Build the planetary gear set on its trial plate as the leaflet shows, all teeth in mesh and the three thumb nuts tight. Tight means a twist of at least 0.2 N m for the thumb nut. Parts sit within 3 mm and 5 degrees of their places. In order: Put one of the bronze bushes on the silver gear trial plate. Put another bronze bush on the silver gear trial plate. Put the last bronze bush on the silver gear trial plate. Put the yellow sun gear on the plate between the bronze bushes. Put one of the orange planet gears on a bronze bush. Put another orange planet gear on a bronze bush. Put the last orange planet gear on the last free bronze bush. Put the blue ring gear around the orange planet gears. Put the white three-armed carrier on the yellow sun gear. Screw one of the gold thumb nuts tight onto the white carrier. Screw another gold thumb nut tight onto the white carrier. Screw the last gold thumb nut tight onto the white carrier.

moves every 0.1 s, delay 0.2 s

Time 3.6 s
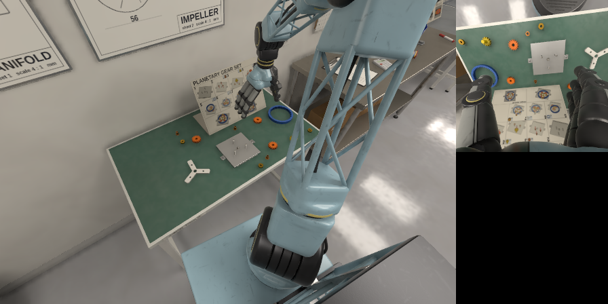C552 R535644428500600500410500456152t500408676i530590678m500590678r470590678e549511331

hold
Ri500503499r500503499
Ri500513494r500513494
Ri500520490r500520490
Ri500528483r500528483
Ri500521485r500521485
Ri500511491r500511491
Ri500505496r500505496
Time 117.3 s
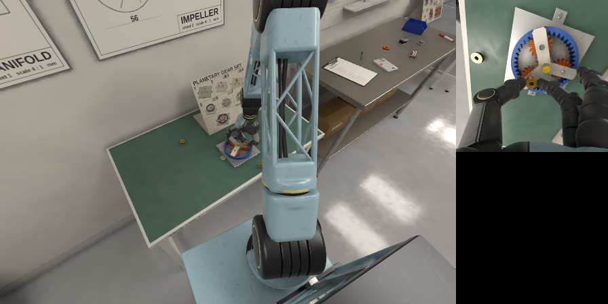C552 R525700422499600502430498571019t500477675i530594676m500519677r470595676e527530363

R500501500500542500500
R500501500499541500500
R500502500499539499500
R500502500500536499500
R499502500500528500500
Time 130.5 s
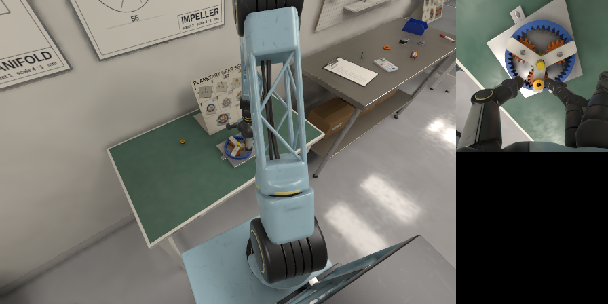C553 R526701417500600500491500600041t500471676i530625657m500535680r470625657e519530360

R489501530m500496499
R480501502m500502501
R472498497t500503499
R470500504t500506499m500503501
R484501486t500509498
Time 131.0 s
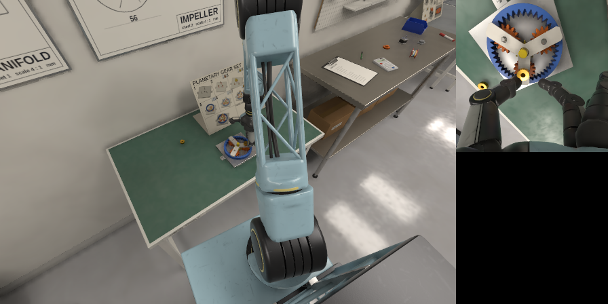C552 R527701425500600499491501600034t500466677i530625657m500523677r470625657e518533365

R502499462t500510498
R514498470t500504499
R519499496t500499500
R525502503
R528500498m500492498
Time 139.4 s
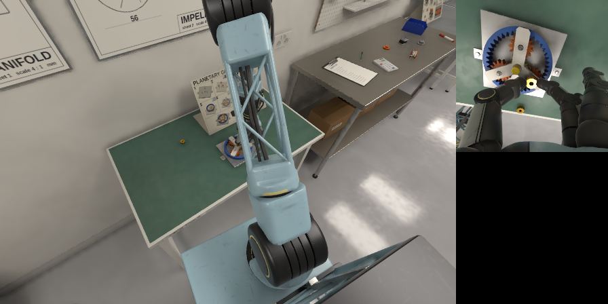C552 R525701422500600500571500571018t500477675i530603673m500518678r470604673e505534362

hold
Ri500501499
Ri500496502
hold
hold
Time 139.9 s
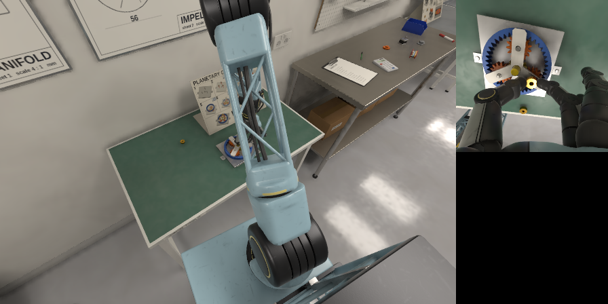C552 R525701422500600500575500566018t500478675i530601673m500519678r470608671e504534362

R501499499
Ri500498501
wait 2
Rt500515494m500476490
Rt500499500i500501500m500499500
Rm500501500
hold
Rt500500499
Rt500499500m500500499
Rt500496500i500501499m500504500r500501499
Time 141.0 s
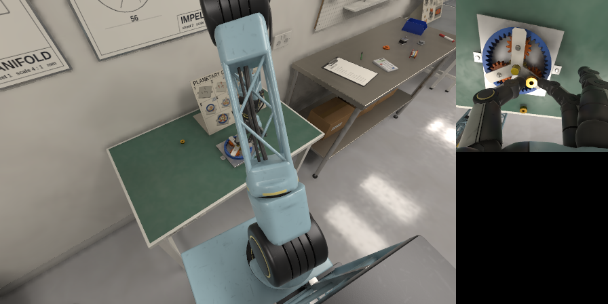C552 R525701422500600500575500566023t500475675i530597676m500521678r470608671e504534362

Rt500493500i500512493m500508499r500508494
Ri500515491m500507500r500511492
Rt500497500i500516490m500504500r500511492
Rt500500501i500514490r500506495
Ri500512490r500509492
Rt500501500i500509492r500507494
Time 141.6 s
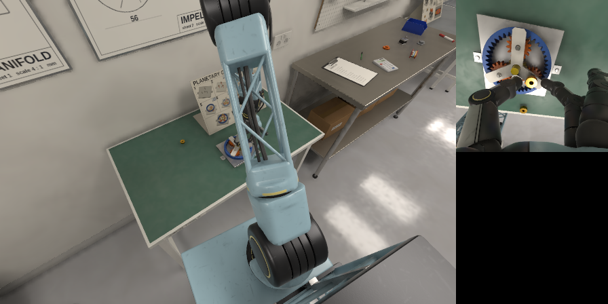C552 R525700422500600500575500566036t500469675i530613667m500528678r470616664e504534362

Ri500506495r500507494
hold
hold
hold
hold
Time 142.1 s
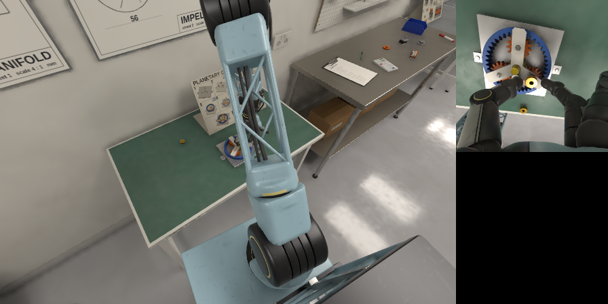C552 R525700422500600500575500566035t500470676i530625657m500528678r470624657e504534362

hold
R500495500
R500489499
R503483496500499500500
R506481490500498500500
R512484480500497500500
R519489470500495500500
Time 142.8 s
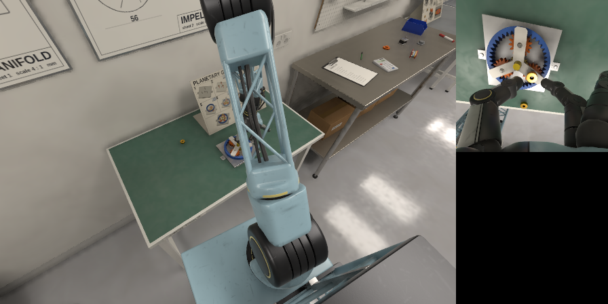C552 R526696421500600500575500566035t500470676i530625657m500528678r470625657e505531359

R524496463499494500500
R526500460499494500500
R524506462500494499500
R521510467500495499500
R515514477499497500500
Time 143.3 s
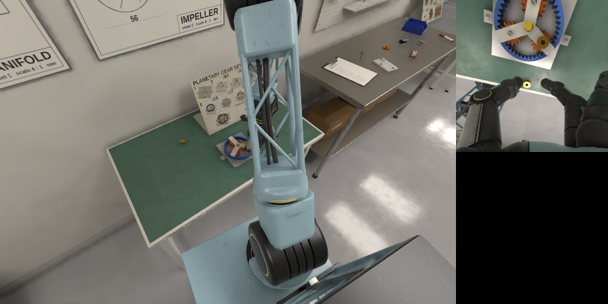C552 R537692403500600501568500573035t500470676i530625657m500528678r470625657e514523350

R509516487499498500500
R504515493
R501511497
R500506500
hold
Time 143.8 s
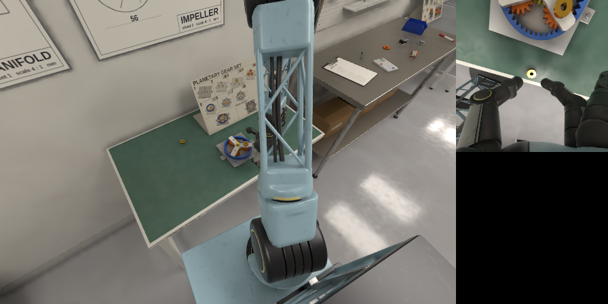C552 R543699394500600500564500577035t500470676i530625657m500528678r470625657e522523353

hold
hold
R500504500
R500509500
R500513500500499501500
R500516500
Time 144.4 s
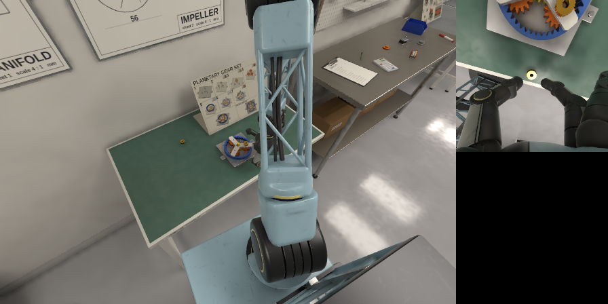C552 R543702394501600500565500576035t500470676i530625657m500528678r470625657e522525355

R501516500501499500500
R501515500
R500511500
R500508500
hold
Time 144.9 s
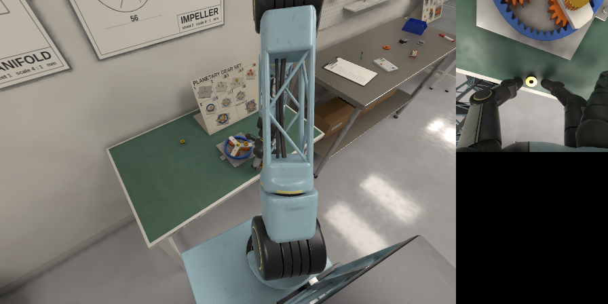C552 R543710394500600500563500578035t500470676i530625657m500528678r470625657e527529362

hold
R500502500t500500501m500499501
Rt500504501m500496501
Rm500496500
Rt500505500m500495500
Rt500506500m500494500
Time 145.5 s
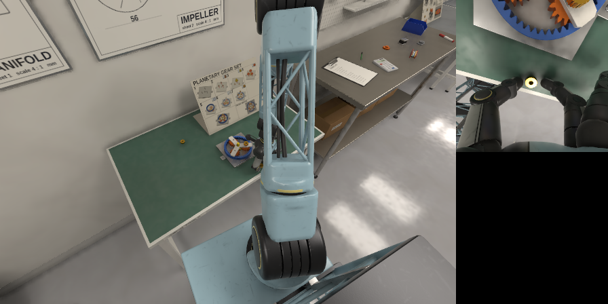C552 R543710394500600501563500577033t500471676i530625657m500527678r470625657e528531363

Rm500495500
Rt500505500m500495500
Rt500506500m500495500
Rt500501500m500499500
Rt500504499i500499501m500494498r500498501
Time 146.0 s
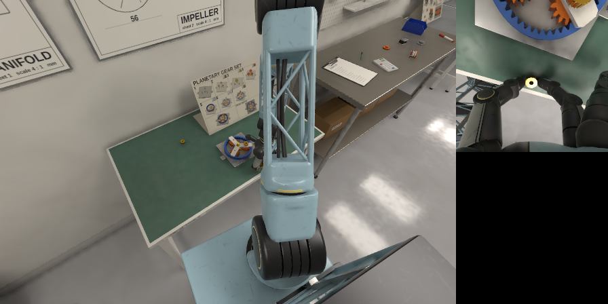C552 R543710394500600500563500577023t500474676i530625657m500521678r470625657e528530363

Rt500508497i500495504m500489496r500494505
Rt500511496i500491507m500485494r500493506
Rr500492506
R500499501i500492506r500492506
R500495501i500492506m500486495r500492506
R500488500i500492505r500492505
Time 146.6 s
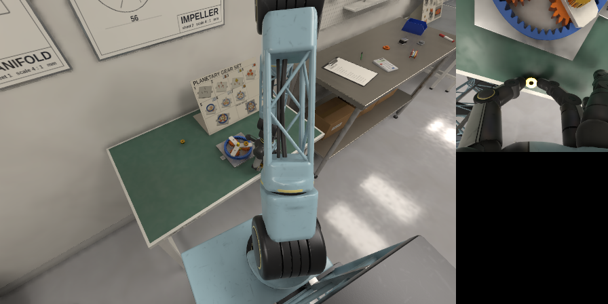C552 R543711394500600500563500577019t500476676i530617663m500519678r470617663e528531363

R499482500i500492505r500492505
R496476504500498500500i500492505r500492505e483486481
R491473509500496500500i500492505r500492505
R485473515500494500500i500492504r500492504
R480474521500492499500
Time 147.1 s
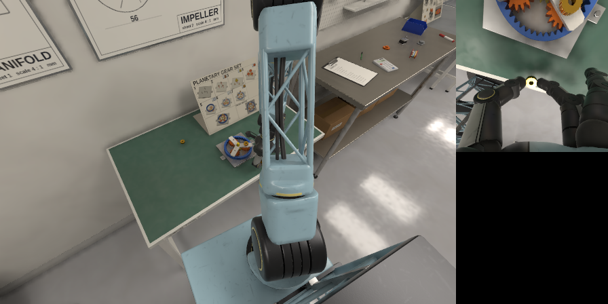C552 R542703395500600501562500578019t500476676i530605671m500519678r470605671e524526357

R474477528500488499500i500496502r500496502
R468481533500486499500i500496501r500497501
R465487536500485500500
R465493537500485500500
R467498535501485500500
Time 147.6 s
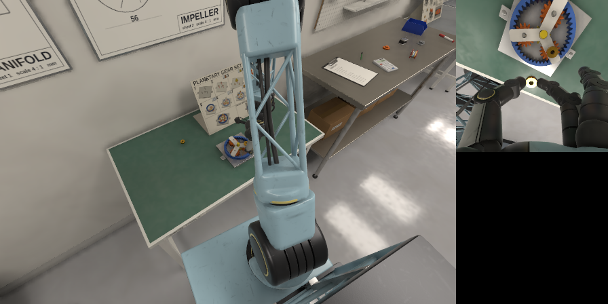C552 R530690407500600501548499588019t500476676i530596676m500519678r470597676e513522349

R470501531501487500500
R474505527501489500500
R479508522501491500500
R485513515501493501500
R491514509501496501500
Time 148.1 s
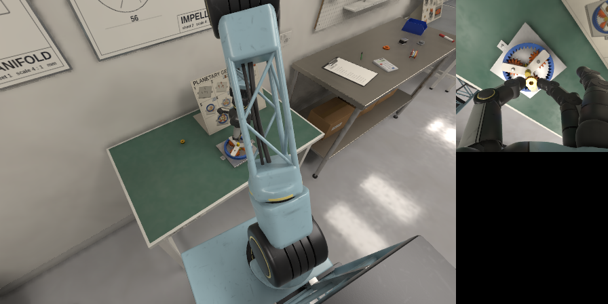C552 R514690425501600502524498597019t500476676i530594676m500519678r470595676e505528354

R497513504
R499509501
R500505500
hold
hold
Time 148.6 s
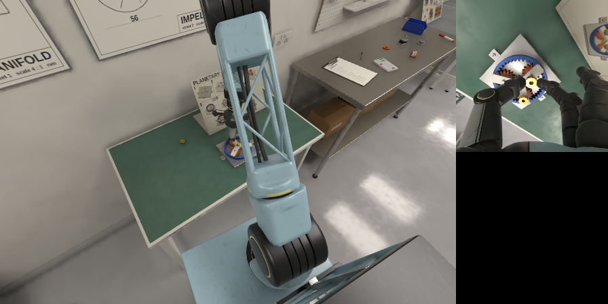C552 R509696429500600502518498598019t500476676i530594676m500519678r470595676e504533360

hold
R501502500
R501505501500501500500
R500506501
R500505500
R500504499
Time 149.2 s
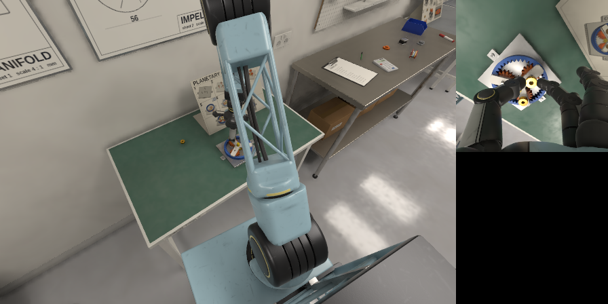C552 R509697429500600502518498598019t500476676i530594676m500519678r470595676e504533361

R500503500
R500503500
R500503500
hold
hold
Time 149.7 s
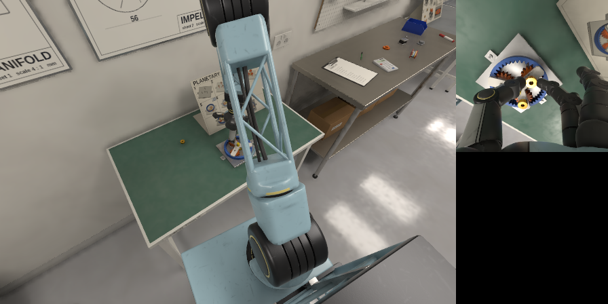C552 R509700429500600502519498598019t500476676i530594676m500519678r470595676e504535362

R500501500500509500500
R500501500500519500500
R500501500500529500500
R500501500500536500500
R500501500500540500500e473508497
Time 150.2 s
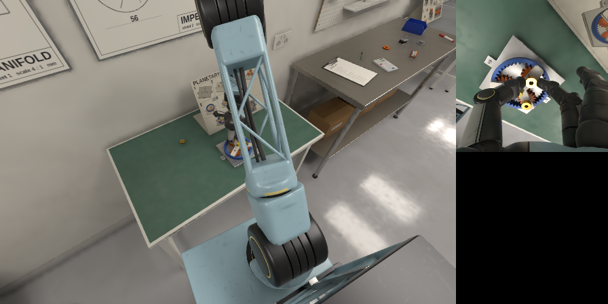C552 R509700429500600502536498593019t500476676i530594676m500519678r470595676e502535362

R500502501500542500500
R500502500500542500500
R500501500500542500500
R500501500500539500500
R500502501500535499500
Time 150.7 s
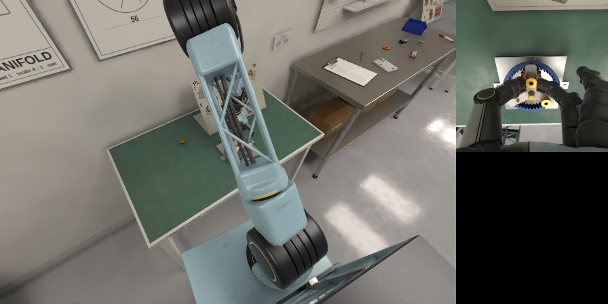C552 R509700429501600502589498545019t500476675i530594676m500519678r470595676e490539360

R500501501500528499500
R500501501500520500500
R500501501500511500500
hold
hold
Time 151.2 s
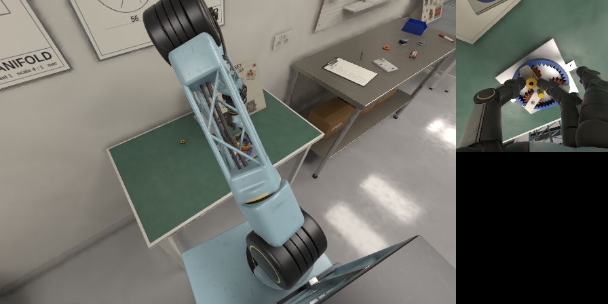C552 R510700429502600501600498498019t500476675i530594676m500519678r470595676e481543359

Rt500507498m500489496
Rt500502499m500496499
Rt500499500m500501500
hold
R500501500t500499500
Rt500499500m500501500
Rt500497500i500504498m500504500r500504498
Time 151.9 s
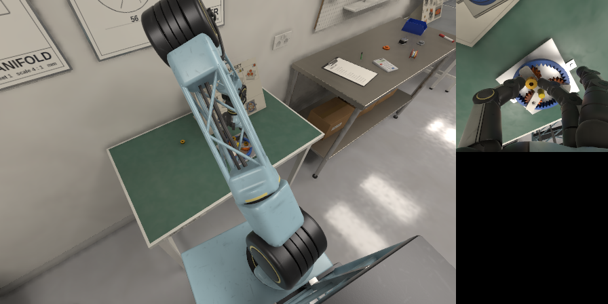C552 R509700429502600501600498494023t500475676i530594676m500521678r470595676e480543359

Rt500495500m500505500
Rt500497500i500507497r500506497
Ri500513493r500516491
R500500500500499500500t500501500i500520488r500519488
R499500501500492500500i500518488m500501500r500518488
R498500503500484501500i500514490r500511492
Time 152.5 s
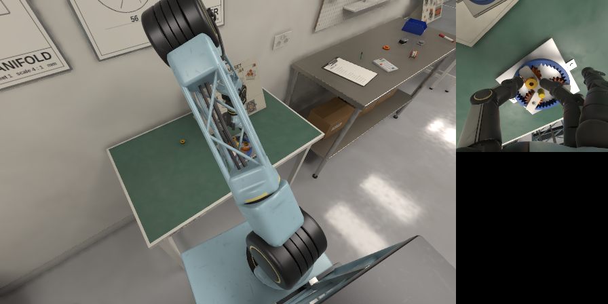C552 R509700429502600501600498494032t500471676i530605671m500526678r470607670e480543359

R498500505499477501500r500507494
R497500505499472501500i500505496r500505496
R496500505500471501500i500503498
R496500505500473501500i500502498
R497500504500478501500
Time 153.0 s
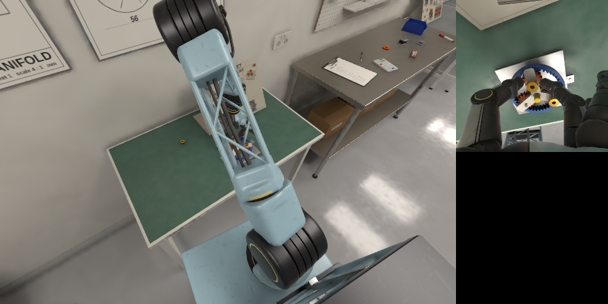C552 R508701431501600500595499531031t500472676i530623658m500526678r470623658e485542360

R496500501500485501500
R487500495500493500500e495499495
R482499489500498500500i500503497e488499490
R494500487i500503497e496496493
R513500487i500503497
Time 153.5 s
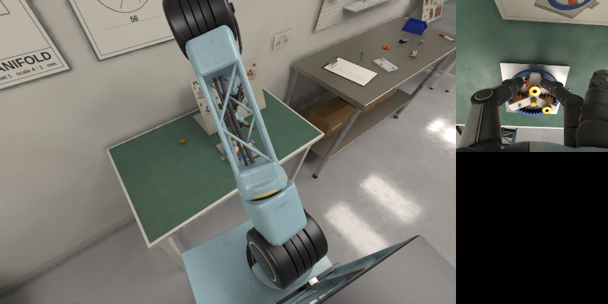C552 R503701431500600500582500557031t500472676i530619662m500527678r470624657e488540361

R517501480i500506494m500495499
R511500475m500492498
R521499494m500489497
R535500518m500488497
R521501525m500495499
